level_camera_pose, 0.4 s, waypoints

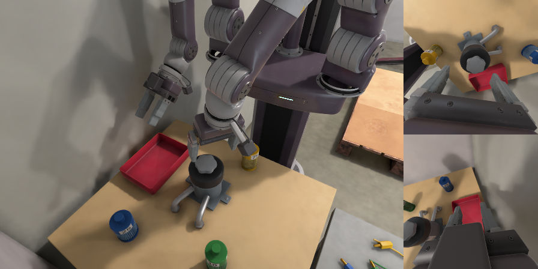R -182 446 522, -52 62 -59, -76 0 65, 44. L 3 442 389, -14 97 18, -93 -6 -37, 94. Base. Camera 625, -4 71 70, 100 5 0
R454612380448562441424500565044 L501611347486597518407494463094 B500500500

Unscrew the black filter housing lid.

R455612380 L496614349496600505402496520094
